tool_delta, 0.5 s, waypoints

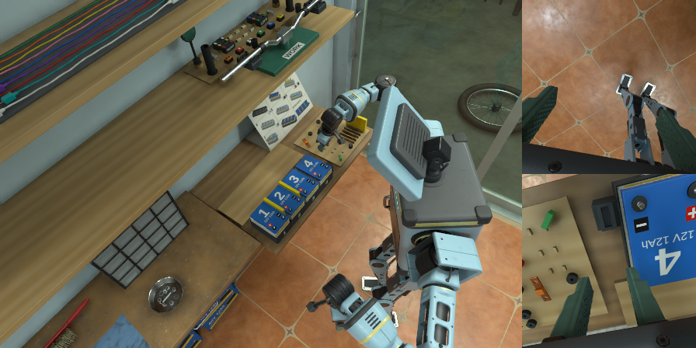R 123 1301 1123, -14 98 11, -64 -1 -77, 36. L 80 1244 341, 0 100 0, -5 0 100, 104. Base. Camera 1474, -11 79 60, 99 14 0

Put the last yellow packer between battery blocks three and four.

R510308497500501499500 L500500500 B500500500
